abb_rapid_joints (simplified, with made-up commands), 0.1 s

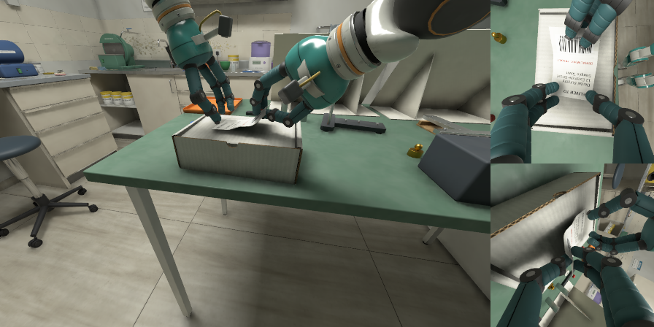R joints 68 56 -63 119 35 -48 33, 531 -36 115, 64 52 -57, 22 59 78, 0, tips 0 -7 145, 12 6 147, -12 7 146. L joints 80 37 -50 72 89 -85 32, 561 50 106, -1 -38 -92, -97 23 -9, 39, tips 0 29 145, 12 -28 146, -12 -27 146. Torso joints 476. Base. Head 0 32. Camera 198 0 201, 85 0 -52, 0 -100 0
T_ROB_R: MoveAbsJ [68.4,55.8,-63.3,118.6,35.2,-48.2,33.5], v10, fine, tool0;
T_ROB_R: g_MoveTo 0.0;
T_ROB_R: Set_thumb [0.0,-6.8,145.0];
T_ROB_R: Set_index [11.5,5.6,146.5];
T_ROB_R: Set_middle [-11.5,6.6,146.2];
T_ROB_L: MoveAbsJ [80.2,37.0,-50.5,71.8,88.7,-85.0,32.5], v10, fine, tool0;
T_ROB_L: g_MoveTo 39.3;
T_ROB_L: Set_thumb [0.0,29.0,145.4];
T_ROB_L: Set_index [11.5,-27.5,146.4];
T_ROB_L: Set_middle [-11.5,-27.5,146.3];
Set_torso [475.8];
Set_base [0.0,0.0,0.0];
Set_head [0.0,31.5];

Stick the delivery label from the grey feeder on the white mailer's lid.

T_ROB_R: Set_thumb [0.0,0.0,142.0];
T_ROB_R: Set_index [11.5,0.0,144.4];
T_ROB_R: Set_middle [-11.5,1.0,144.3];
T_ROB_L: MoveAbsJ [80.0,36.5,-50.7,71.8,88.4,-84.6,32.8], v30, fine, tool0;
T_ROB_L: g_MoveTo 39.8;
T_ROB_L: Set_thumb [0.0,29.4,145.1];
T_ROB_L: Set_index [11.5,-28.1,146.3];
T_ROB_L: Set_middle [-11.5,-27.8,146.3];
Set_base [-0.1,-0.1,0.0];
Set_head [-0.1,31.5];
